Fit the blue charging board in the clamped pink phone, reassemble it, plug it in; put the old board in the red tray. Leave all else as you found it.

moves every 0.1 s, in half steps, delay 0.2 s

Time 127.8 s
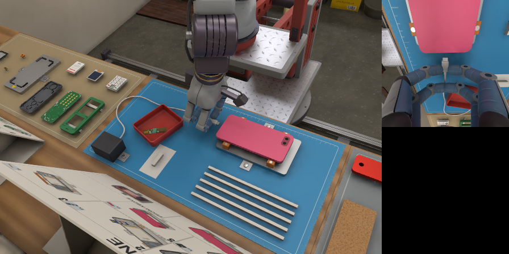C549 R492644378485598510448500415007t519489631i518512631m482505629r482495629e510511433

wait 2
R504500498500496500500
R505500497500494500500
R507500495
R507500495
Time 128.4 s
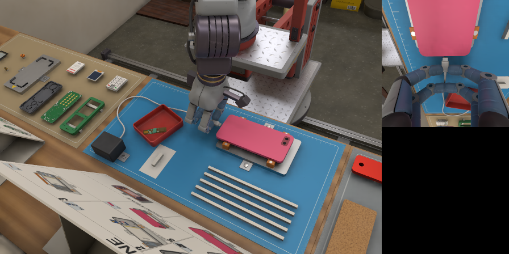C549 R493644377485598509449500414007t519489631i518512631m482505629r482495629e510511433

R509498495
R509498495
R511498493
R512498492
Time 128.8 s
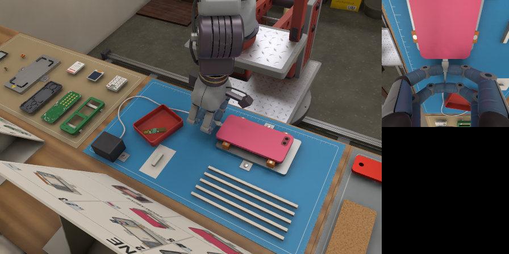C549 R494644377485598509450500413006t519489631i518512631m482505629r482495629e510511433

R513498490i501470474
R499500502
hold
hold
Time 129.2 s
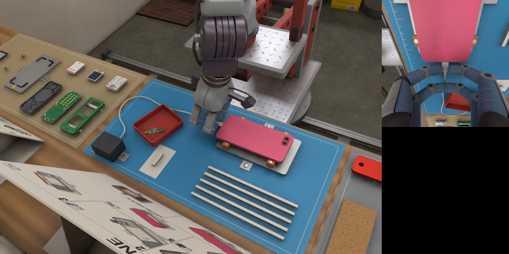C549 R495644376485598509450500413006t519489631i518512631m482505629r482495629e511512432

hold
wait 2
R500498500
R501498498
R505498497
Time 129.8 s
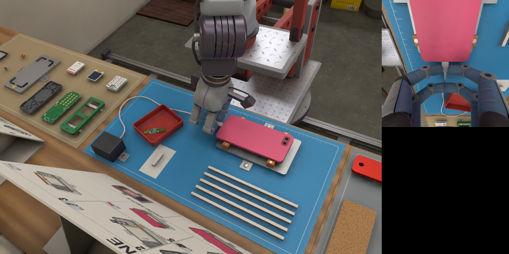C549 R495644376485598509450500413006t519489631i518512631m482505629r482495629e511511433

R505498497
R505498497
hold
R501498498
R499498502t499516488i500476482m500479484r500521484
R499498502t500506497i500491496m500492496r500508496
Rt500499500i500499500m500499500r500501500
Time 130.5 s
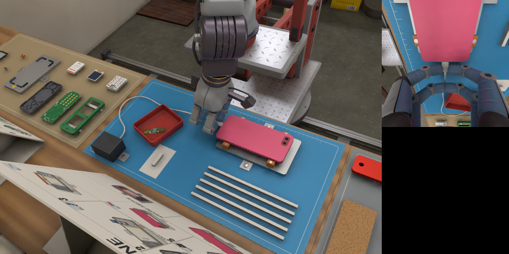C549 R495644376485598509450500413006t519489631i518512631m482505629r482495629e511512432

R499500502i500501500m500501500r500499500
Rt500499499
Rt500499500i500501500m500500499r500500499
Rt500497499i500503499m500502499r500498499
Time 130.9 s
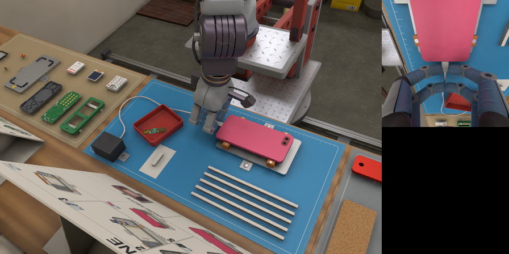C549 R495643376485598509450500413008t519488631i518512632m482506630r482493630e511511433

Rt500494500i500507499m500508500r500492500
Rt500492500i500509499m500512501r500488501
Rt500495500i500506500m500511501
Ri500502500m500507501
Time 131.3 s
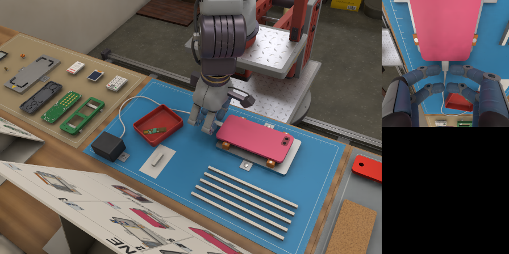C549 R495643376485598509450500413017t519484631i518517631m482511629r482489629e511511433

hold
Ri500499500
hold
hold
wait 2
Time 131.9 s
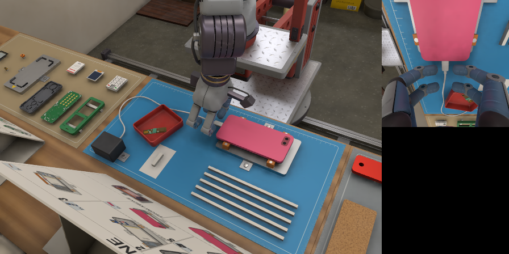C549 R495643376485598509450500413024t519480630i518520631m482520630r482480631e511511433

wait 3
R498494499
R498486499t500498500i500502500m500502500r500498500
R499480502t500495500i500505500m500506500r500494500
R497478503498500499500t500492500i500508500m500509500r500491500
R493476505492504491500t500490501i500510500m500511500r500489500
R491472508484510482500t500489505i500511505m500511505r500489505
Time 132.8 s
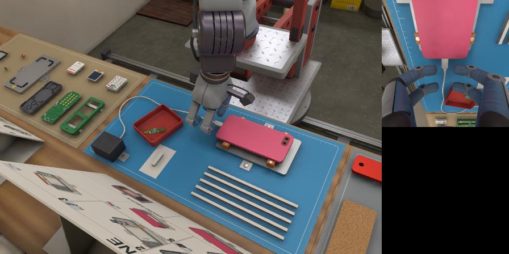C549 R495642376485598509450500413026t519479630i518521631m482521630r482479631e511511435

R488464511481512476500t500489510i500512510m500511510r500489510
R490458512480512473500t500489513i500512513m500509512r500489513
R493456515480514473500t499489511i500511511m500511511r500489511
R493454518479514475500t499490506i500510506m500511507r500489506
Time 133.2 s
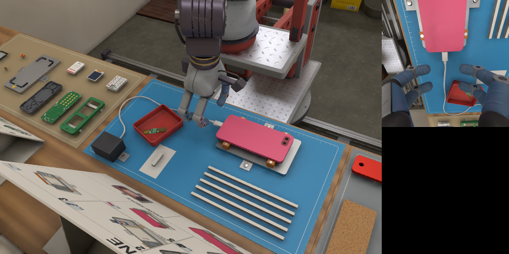C549 R493635378496600500445498416055t519464636i518535636m482535635r482465636e509507444

R495456519479512475500t500490502i500510502m500511503r500490502
R495460519479512472500t500493500i500507501m500507501r500493501
R497466516480512473500
R496470515479514475500
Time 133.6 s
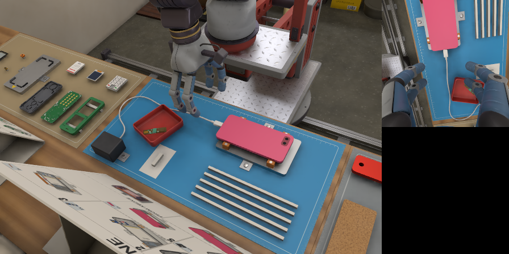C549 R492626381513598485437497422082t518451647i518549646m482549646r482451646e508503457

R497476513480514473500
R497480510481512476500
R498490506487508484500
hold
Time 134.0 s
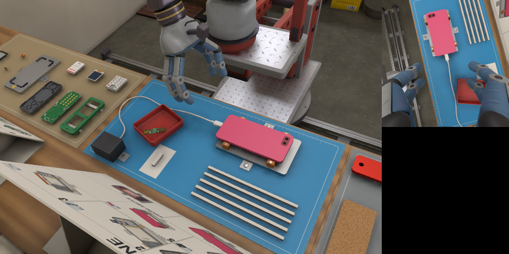C549 R492619383529591469430499429090t518447646i518553647m482553647r482447647e509502466

R500500500
hold
hold
hold
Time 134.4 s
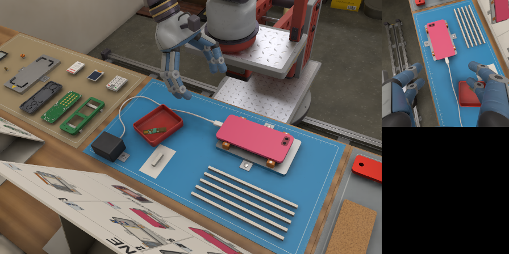C549 R492618384534586463427500431090t518447646i518553647m482553647r482447647e509502467

hold
hold
hold
hold
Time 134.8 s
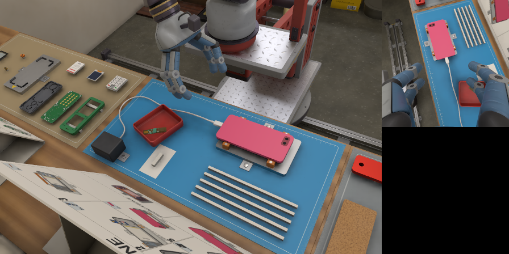C549 R492618384534586463427500431090t518447646i518553647m482553647r482447647e509502467

hold
hold
hold
hold
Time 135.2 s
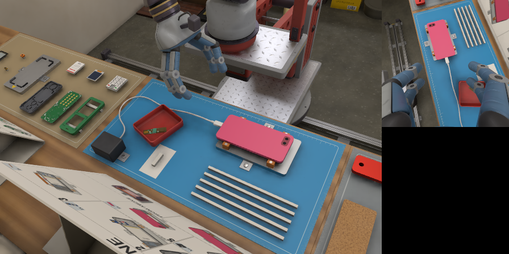C549 R492618384534586463427500431090t518447646i518553647m482553647r482447647e509502467

done
